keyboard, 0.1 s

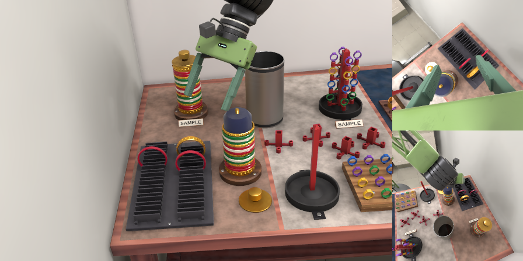R -22 455 771, -43 79 -44, -85 -18 50, 79. Base. Camera 1515, -6 57 82, 100 10 0

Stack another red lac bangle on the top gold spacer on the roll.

> a7 f7 s1 i3 q1 l1
